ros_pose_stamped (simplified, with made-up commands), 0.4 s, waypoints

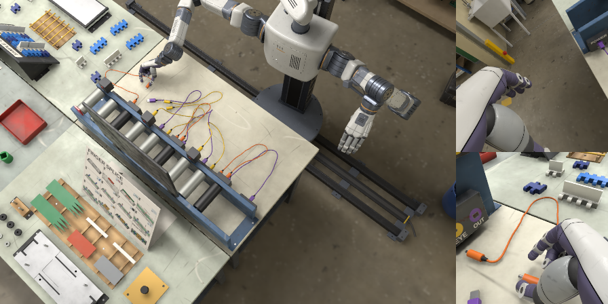R 492 -577 46, 61 5 -79, 9 -100 0, 19, tips 15 23 124, 15 71 126, 6 43 74, -10 41 66, -21 39 60. L 449 399 417, 0 0 -100, -100 0 0, 96, tips 15 12 123, 21 -106 124, 4 -106 125, -13 -107 122, -28 -104 102. Base. Camera 1215 407 1880, -31 -22 -93, -52 85 -3
right_pose: {position: {x: 0.4921, y: -0.5772, z: 0.0459}, orientation: {x: -0.946, y: -0.041, z: -0.322, w: 0.014}}
right_gripper: {position: 0.0186}
right_thumb: {thumb_x: 0.0150, thumb_y: 0.0234, thumb_z: 0.1241}
right_index: {index_x: 0.0149, index_y: 0.0707, index_z: 0.1256}
right_middle: {middle_x: 0.0063, middle_y: 0.0434, middle_z: 0.0739}
right_ring: {ring_x: -0.0098, ring_y: 0.0406, ring_z: 0.0657}
right_little: {little_x: -0.0210, little_y: 0.0389, little_z: 0.0597}
left_pose: {position: {x: 0.4494, y: 0.3990, z: 0.4174}, orientation: {x: -0.708, y: 0.707, z: 0.000, w: 0.000}}
left_gripper: {position: 0.0960}
left_thumb: {thumb_x: 0.0151, thumb_y: 0.0120, thumb_z: 0.1231}
left_index: {index_x: 0.0211, index_y: -0.1057, index_z: 0.1242}
left_middle: {middle_x: 0.0040, middle_y: -0.1062, middle_z: 0.1253}
left_ring: {ring_x: -0.0125, ring_y: -0.1069, ring_z: 0.1215}
left_little: {little_x: -0.0281, little_y: -0.1044, little_z: 0.1022}
base: {forward: 0.0000, left: 0.0000, turn_left: 0.000}

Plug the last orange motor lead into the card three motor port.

right_pose: {position: {x: 0.5643, y: -0.5791, z: 0.0453}, orientation: {x: -0.948, y: 0.005, z: -0.320, w: 0.001}}
right_gripper: {position: 0.0182}
right_thumb: {thumb_x: 0.0149, thumb_y: 0.0238, thumb_z: 0.1240}
right_index: {index_x: 0.0148, index_y: 0.0702, index_z: 0.1256}
right_middle: {middle_x: 0.0062, middle_y: 0.0431, middle_z: 0.0738}
right_ring: {ring_x: -0.0099, ring_y: 0.0406, ring_z: 0.0653}
right_little: {little_x: -0.0208, little_y: 0.0388, little_z: 0.0598}
left_pose: {position: {x: 0.4505, y: 0.3990, z: 0.4170}, orientation: {x: -0.708, y: 0.707, z: 0.000, w: 0.000}}
base: {forward: -0.0001, left: 0.0000, turn_left: 0.000}
